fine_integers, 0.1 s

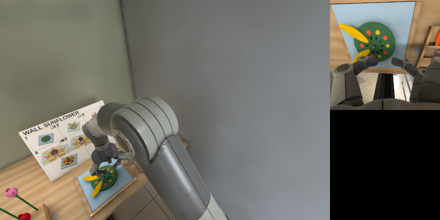R 447 380 74, -8 2 -100, 55 -84 -6, 32, tips 0 -29 158, 30 125 157, 0 27 160, -30 124 157. Base. Camera 26 146 751, 80 -10 -60, -13 -99 0
44716,37955,7371,-29716,-8880,1081,3209,0,-2888,15800,3034,12465,15702,0,2651,16026,-3034,12441,15703,0,0,0

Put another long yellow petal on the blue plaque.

47527,35407,7353,-27348,-14344,832,3193,0,-2845,15776,3034,12392,15724,0,2692,16067,-3034,12394,15750,-1,0,3
